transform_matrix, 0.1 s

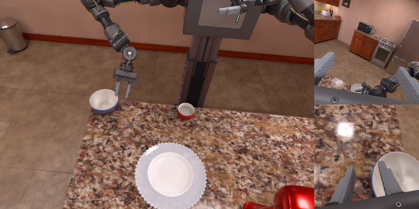R 438 -462 120, 68 -13 -72, 19 -92 35, 41. L 402 -105 609, 31 -95 -7, -94 -32 12, 110. Camera 1175 -253 956, -64 -2 -77, -8 100 4
right matrix: 0.710 0.193 0.677 0.438 0.377 -0.917 -0.133 -0.462 0.595 0.350 -0.723 0.120; gripper: 0.041
left matrix: 0.133 -0.941 0.312 0.402 -0.029 -0.319 -0.947 -0.105 0.991 0.117 -0.070 0.609; gripper: 0.110

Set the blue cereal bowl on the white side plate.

right matrix: 0.754 0.101 0.649 0.399 0.231 -0.966 -0.118 -0.473 0.615 0.239 -0.751 0.124
left matrix: 0.133 -0.940 0.313 0.402 -0.029 -0.319 -0.947 -0.104 0.991 0.117 -0.070 0.609
